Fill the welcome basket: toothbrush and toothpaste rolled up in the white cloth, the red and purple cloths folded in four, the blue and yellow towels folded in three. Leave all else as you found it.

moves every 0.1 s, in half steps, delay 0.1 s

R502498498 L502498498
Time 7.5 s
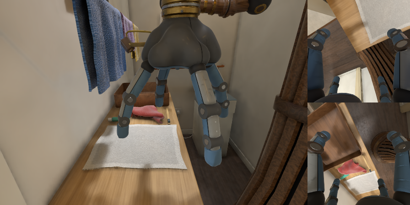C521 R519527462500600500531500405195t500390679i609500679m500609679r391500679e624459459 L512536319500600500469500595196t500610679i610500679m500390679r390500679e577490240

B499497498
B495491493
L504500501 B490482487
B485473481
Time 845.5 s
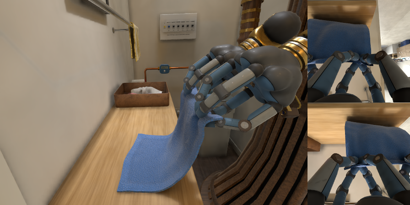C521 R529535362420560500457443430008t500485676i513497675m500513674r489503673e618518457 L529535324420560501542557429008t500516676i516504677m500488674r489499674e681476286

R534480503502502490500 L535480499498500489500
R532482502500502492500 L533482500500500492500
R526486503499500494500 L526486501499500494500
R520490504501500496500 L520490500499500496500
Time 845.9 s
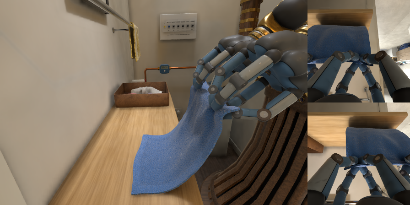C521 R536531362424566501453447430008t500485676i513497675m500513674r489503673e616518456 L536531324424565501545554429008t500516676i516504677m500488674r489499674e684470283

R511494504 L512492502
L506498501500500498500
L502500500
hold
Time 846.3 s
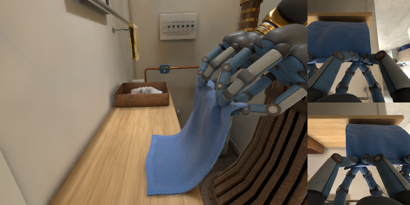C521 R538530362425566501452447429008t500485676i513497675m500513674r489503673e616518456 L538530324426567501546553429008t500516676i516504677m500488674r489499674e684469282

hold
hold
hold
hold
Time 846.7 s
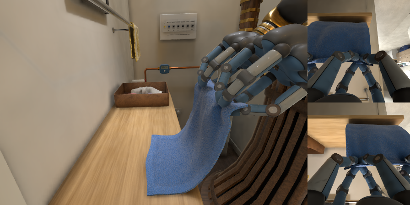C521 R538530362425566501452447429008t500485676i513497675m500513674r489503673e616518456 L538530324426567501546553429008t500516676i516504677m500488674r489499674e684469282

hold
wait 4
R493496503498500498500 L494498501498500498500
R485496503499500494500 L486498499499500496500
R477496502500500492500i490503494 L476498499500500492500
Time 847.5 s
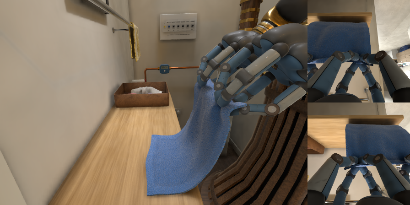C521 R537530362427568501451448430008t500485676i514497675m500513674r489503673e614518456 L536530324426568501547552429008t500516676i516504677m500488674r489499674e682470280

R469496502500500490500 L469496500498500489500
R465496503500502488500 L467496500498498489500
R463498503498502487500 L465498501498498487500
R458498504499500485500 L461498500499500485500
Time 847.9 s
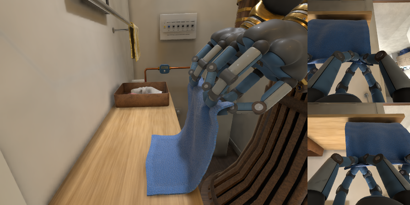C521 R530530361433574501447452430008t500485676i514497675m500513674r489503673e604517454 L529530323433574500552547429008t500516676i516504677m500488674r489499674e669477276

R454498505499500484500 L457498501499500485500
R452500505499500484500 L455500501499500484500
R454502505501500484500 L455502501499500484500e412534490
R458508506501500486500 L461508500499498485500e424530495
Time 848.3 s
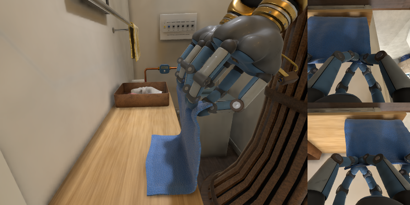C521 R520530362442581501441459430008t500485676i514498675m500513674r489503673e593515451 L519530323442582501557541428008t500516676i516504677m500488674r489499674e650485273

R465514503499500485500 L467512501498498487500
R469520504498500487500 L471518502498500487500
R471524504498500487500 L473524501498500489500
R471528504498500487500 L473528501500500490500
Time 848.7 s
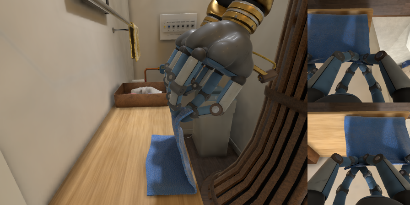C521 R513535362450587501438465430008t500485676i514497675m500512674r489503673e586513450 L512535324450587500561535428008t500516676i516504677m500488674r489499674e637491274

R471528504500500488500 L473528501500500490500
R471526504500500490500 L473526501498498489500
R473526503498500489500 L474524499498498489500
R473526505498500487500 L475524501498500489500e452510507
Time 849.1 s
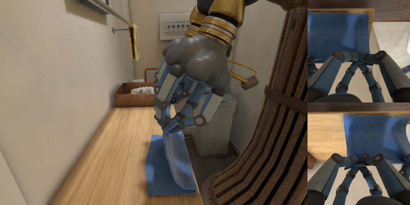C521 R507542362458591501435470430008t500485676i514497675m500512674r489503673e581511450 L506542324458591500564529429008t500516676i516504677m500488674r490499674e627495277

R473524505500500488500 L475524501500500490500
R475522503500500490500 L478522500500500490500
R477522503500500492500 L478520500498500491500
R477520503500500492500 L480518500500500492500
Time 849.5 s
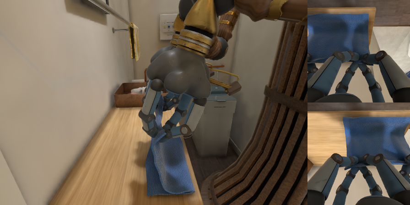C521 R501547362466594501433476430008t500485676i514497675m500512674r489503673e576509449 L501547324466594500566524428008t500516676i516504677m500489674r490499674e617497279

R479520504498500491500 L480518500499500494500
R479518504497500493500 L480518500499500494500
R479516504499500494500 L482518500499500494500
R481516504499500494500 L484516501499498496500
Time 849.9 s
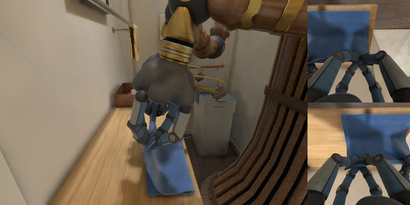C521 R496552362472596500431480430008t500485676i514497675m500512674r489503673e572507448 L495552324472596500567520429008t500516676i516504677m500489674r490499673e610498281

R483514505499500494500 L486512499499498496500
R487510504 L490508500
R491508504500500498500 L492506498498500498500
hold
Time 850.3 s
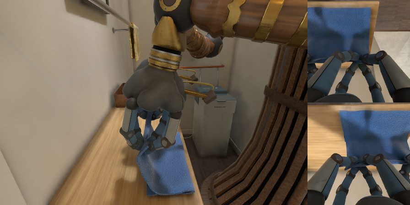C521 R493554362475597500431482430008t500485676i514498675m500512674r489503673e569506447 L493555324475597500568518429008t500516676i516504677m500489674r490499673e606499283

L500498500
hold
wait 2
R507502504499500504500 L511500498499500506500
R516506503500500508500 L518502500500500510500
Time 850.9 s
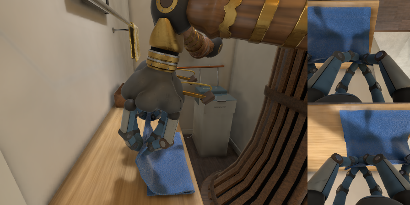C521 R494554362474596500431481430008t500485676i514497675m500512674r489503673e570506447 L493555324473596500568519429008t500516676i516504677m500489674r490499673e607499283

R524508505500502512500 L525504499500500512500
R528506504499502516500 L529506498499500516500
R530510504501500516500 L533506500498500518500
R530512504500500518500 L533508500499500516500
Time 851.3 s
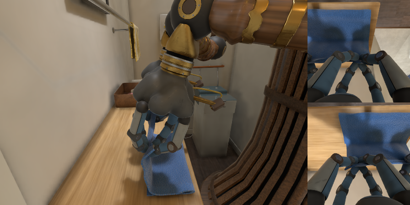C521 R498556362465594500433475430008t500485676i514498675m500512674r489503673e578510449 L498556324464593500566525429008t500516676i516504677m500488674r490499674e620499282

R528514504500500518500 L531512500501502516500
R528516504500500518500 L529514498500502518500
R528516504500500518500 L531514500500500518500
R530518504500500520500 L533516500500500518500
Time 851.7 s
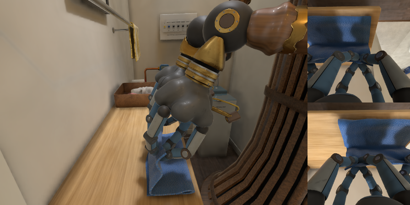C521 R504559362453588500437467430008t500485676i514498675m500513674r489503673e589514452 L503559324452588500561533428009t500516676i516504677m500488674r489499674e633496280

R529518506500502520500 L533516500500500518500
R528518504500502520500i489502494 L531516500500500520500
R526518503500500520500 L529518500500500520500
R525520505500500520500 L526518501500500518500
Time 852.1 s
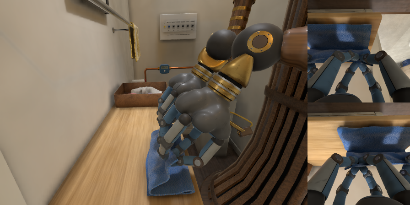C521 R510563362441581501442458430009t500485676i514498675m500513674r489503673e600517454 L509563323440580500556542429009t500516676i515504676m500488675r489498674e647493281

R524520505500500520500m500491495 L526518501500500518500
R524520503500500520500 L526518501500500520500e551492519
R522520504500500518500 L524518501500500520500
R520520504500500518500 L522518500500500518500
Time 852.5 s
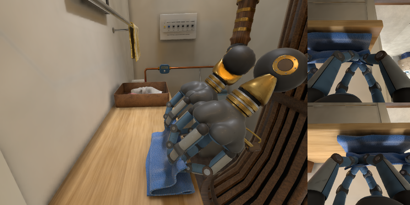C521 R514567362430572501449450430009t500485676i513498675m500513674r489503674e609518456 L513567323429571500549550429009t500516676i515504676m500488675r489498674e658492286

R518518504500500518500 L520518500499500516500
R520520504501500516500 L520518500499500516500
R518518504499500514500 L518516502501500515500
R514516503500500512500r508497496 L514514501500500512500
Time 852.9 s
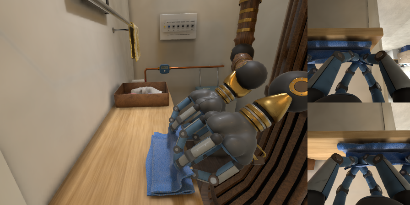C521 R517571362422563501455445430009t500485676i513498675m500513674r489503674e614518457 L517571323421562500543555429009t500516676i515503676m500487675r489498674e666493294

R505516503500500510500 L508512502500500508500
R497512504 L502510502501500506500
R495510503 L498508502
R493506503500500502500 L496506501
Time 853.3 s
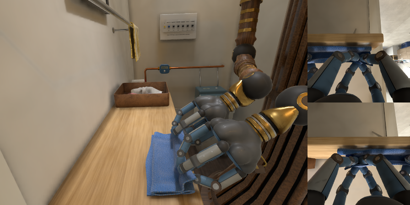C521 R518574362419558501458442430009t500485676i513498675m500513675r489503674e615518457 L518574323418557501540558429009t500516676i515503676m500487675r489498674e668495299

hold
hold
R501500504
hold
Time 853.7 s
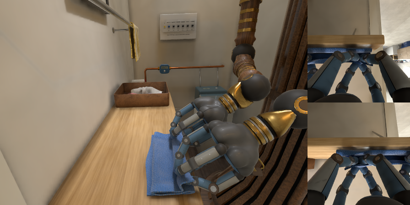C521 R517574362418557501459442430009t500485676i513498675m500513675r489503674e614518457 L517574323418557501540558429009t500516676i515503676m499487675r489498674e668495299

L504496503
R495488505501500494500 L497486504499500496500
R491476506500500488500 L493474503500500490500
R483468505499502484500 L487464504500500482500
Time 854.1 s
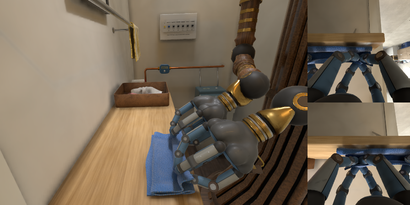C521 R516572362421561501456444430009t500485676i513498675m500513675r489503674e614518457 L516572323420560501542556429009t500516676i515503676m500487675r489498674e666494295

R479464504500502480500 L483460503500500478500
R477462503500500478500 L479460504500500478500
R476466505500500478500 L477464503498500477500
R473472505501500476500 L475468503499500475500e427500459
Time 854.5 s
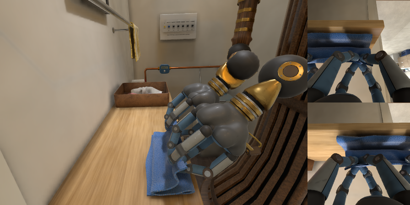C521 R512565362432573501448452430008t500485676i513498675m500513674r489503674e606518455 L511565324432573501551548429009t500516676i515503676m500488675r489498674e653492283

R469476504499500473500 L473474503499500473500
R462478505500500471500m500491495 L467476503499500473500
R460480504500502471500 L463478503500500471500
R462482505500502471500 L465480501500500471500
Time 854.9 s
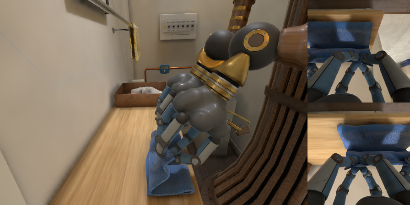C521 R505561362448585501439463430008t500485676i513497675m500513674r489503674e592515452 L504560324448586501560537429009t500516676i515504676m500488674r489499674e635495279

R467484503499500473500 L469482502499500475500
R475486503500500480500 L477488503498500481500
R485492505501500486500 L487492504498500489500
R495500503 L496500501499500496500
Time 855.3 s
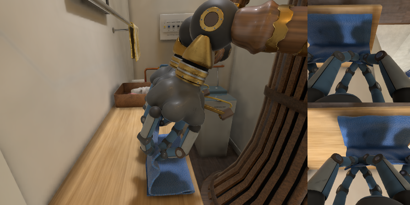C521 R499559363462593501434474430008t500485676i513497675m500512674r489503674e580511450 L499558324462593500564527428009t500516676i515504676m500488674r489499674e621498281

R502506502 L504508501
R505516503 L508514502
R507520504 L510518500
R516522503499500506500 L514520501499500506500
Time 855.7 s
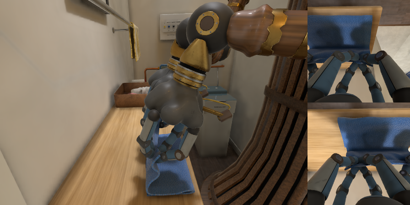C521 R500562362462593501434474430008t500485676i513497675m500512674r489503674e581511450 L500562324462593500564527428009t500516676i515504676m500488674r489499674e622499282

R524522503499500514500 L522522500499500514500
R532520504500500520500 L531520500500500520500e564484488
R534518503501500525500 L537518499499500524500e569480490
R530518502501500525500 L533516500500500522500
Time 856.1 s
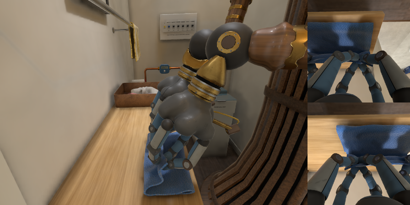C521 R505566362451587501438465430008t500485676i513497675m500513674r489503674e592515452 L505566324450587500560535428009t500516676i515504676m500488674r489499674e634496280

R526516501500500522500 L526516501502500521500
R520516504500500520500 L520516500500500520500
R520516504500500520500 L520514500500500518500
R520514504500500518500 L520512500500500518500
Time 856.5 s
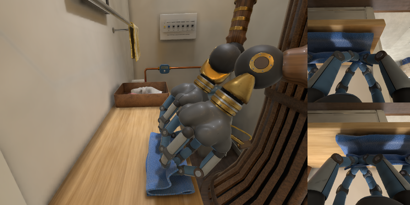C521 R510570362438578501444456430008t500485676i513497675m500513674r489503674e602517454 L509570324438578500555544428009t500516676i515504676m500488675r489498674e646494282

R522512502500500518500 L522512500500500518500
R522512502500500520500 L524510501500500518500
R524512503500500522500 L524510501500500520500
R524512503500500520500 L524512501500500520500
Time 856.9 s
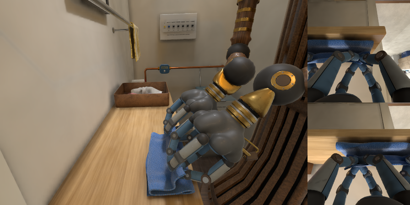C521 R514572362427569501451449430008t500485676i513498675m500513675r489503674e609518456 L513572324427569501548551429009t500516676i515504676m500488675r489498674e658493288

R522512502500500520500 L522510502500500520500
R518510504499500516500 L518508502499500516500
R514506503500500512500 L516506501500500512500
R508504502500500508500
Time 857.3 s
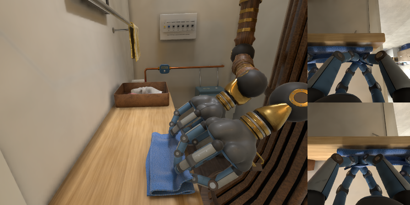C521 R517574362420560501457443430008t500485676i513498675m500513675r489503674e614518457 L517574324420559501541557429009t500516676i515504676m499487675r489498674e667494297

L504500501
R502500502
hold
Li488496493
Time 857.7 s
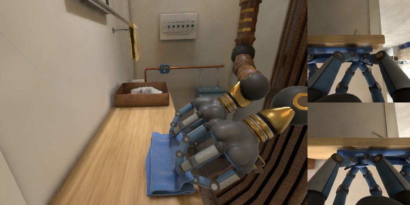C521 R517574362419559501458443430008t500485676i513498675m500513675r489503674e614518457 L517574324419559501541557429009t500516676i515504676m499487675r489498674e667494298

R503496505t500504498i494502496m500494497r504497498 L502496502t500495498i492496496m501506497r504502498
Rt500498501i503502501m500503502r495497502 Lt500502500i501497500m501497501r495502502
R502494502t500493502i508502503m500508504r490497504 L502494500500500502500t500506502i506497502m500491503r489502504
R502494500t500493502i509502503m500510503r489498504 L500492500t500507502i508497502m501490503r488502504
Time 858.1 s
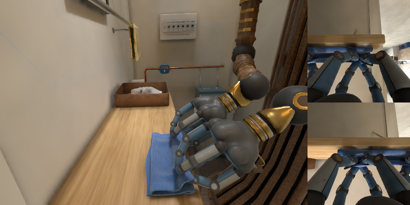C521 R517574362419559501458443430015t500482677i516499677m500516677r485501676e615518457 L517574324419559501541557429016t500519677i517502677m500483676r485499676e667494298

R502492500498500500500t500493502i509501503m500510503r490499504 Lt500507502i509497502m501489503r489501503
R502492500i505501501m500505501r495500502 L502494502t500504501i506499502m500494502r494500502
R502494502t500496500i505500500m500504500r495500500 L502492502t500503500i504500500m500496500r496500500
R504494503t500498500i502500500m500502500r498500500 Lt500502500m500498500
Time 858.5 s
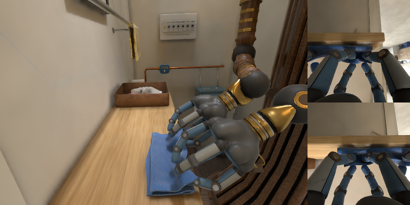C521 R517573362419559501457443430032t500474679i525500679m500525679r475500679e615518457 L517572324419558501541557429033t500526679i526500679m500474679r474500679e668494297

R504494501t500496500i505500500m500505500r495500500 L504494503t500504500i504500500m500497500r496500500
R504494501t500498500i503500500m500503500r497500500 L506494501t500503500i503500500r497500500
R508494502t500495500i505500500m500505500r494500500 L508494502t500505500i505500500m500495500r495500500
R510494502t500498500i502500500m500502500r498500500 L508494502t500502500i502500500m500497500r498500500
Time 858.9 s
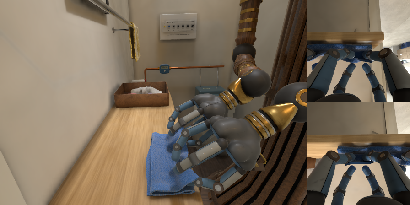C521 R518572362419559501457443430039t500471679i529500679m500529679r471500679e616518457 L518572324419558501541557429040t500530679i529500679m500471679r471500679e668493297

R510494502t500494500i506500500m500506500r494500500 L510494502t500505500i505500500m500495500r495500500
R512494502t500498500i503500500m500503500r498500500 L512494502t500502500i503500500m500497500r497500500
R516494503t500495500i505500500m500505500r495500500 L516494503t500505500i505500500m500495500r495500500
R518496502t500498500r497500500 L518496502t500502500i503500500m500497500r497500500
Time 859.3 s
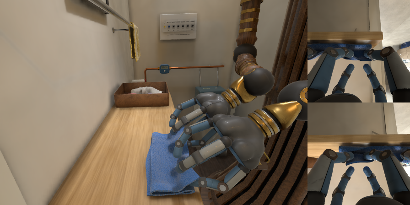C521 R521571362419559501457443430050t500465679i534500679m500534679r466500679e617518457 L521571324419558501541557429050t500535679i534500679m500465679r465500679e671492297

R520496502t500496500i504500500m500504500r495500500 L520496502t500504500i504500500m500496500r496500500
R522496502r497500500 L522496504
R524498503t500496500i504500500m500504500r496500500 L523496507t500504500i504500500m500496500r496500500
R522498504r498500500 L522498504
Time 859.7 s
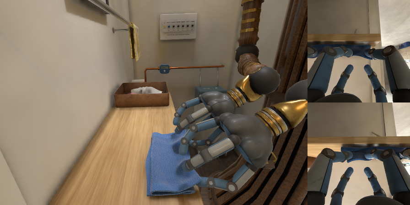C521 R526570362419559501458443430058t500461679i538500679m500538679r461500679e620518458 L525570324419558501541557429058t500539679i538500679m500461679r462500678e675490299

R521498506t500497500i504500500m500504500r497500500 L520500504t500503500i504500500m500497500r496500500
R519502506t500498500 L519502506m500497500
R520504504t500497500i503500500m500503500r496500500 L519504506t500503500i503500500m500497500r497500500
R517506506 L519506506i503500500m500497500r497500500
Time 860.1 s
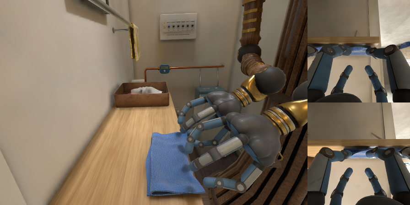C521 R529571363419559501458443430064t500459679i542500679m500542679r459500679e624518459 L529571325419558501541557429064t500542679i542500679m500458679r458500679e678489301

R515508507t500497500i503500500m500503500r496500500 L515508505t500503500i503500500m500497500r497500500
R511510506 L511508504i503500500
R505512505t500497500i503500500m500503500r497500500 L505512505t500503500i503500500m500497500r497500500
R501516504 L501516504t500503500
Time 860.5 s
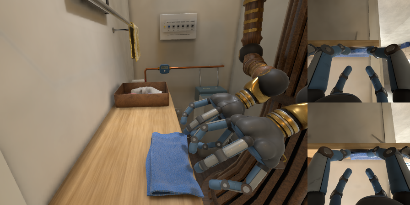C521 R532574364419559501458443430071t500455679i545500679m500545679r455500679e626518460 L531574326419558501540557429071t500545679i546500679m500455679r455500679e680489303

R501520504t500497500i503500500m500503500r498500500 L499520504i502500500m500497500r497500500
R501522504r498500500 L501522504t500502500i503500500m500497500r497500500
R501520504t500497500i503500500m500503500r497500500 L501518504t500502500
R499514504r498500500 L502514502
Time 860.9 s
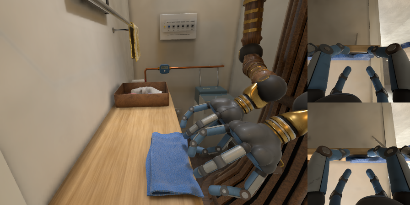C521 R532578364419559501458443430076t500452679i548500679m500548679r452500679e625518460 L531578326419558501540557429076t500548679i548500679m500452679r452500679e679490306

Rt500499500 L502508502
hold
R502500500
hold
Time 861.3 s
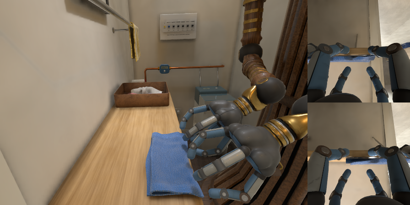C521 R531579364419559501458443430078t500451679i549500679m500549679r451500679e625518460 L531579326419558501540557429078t500549679i549500679m500451679r451500679e679491306

hold
R502498502
hold
R500500502
L500500502
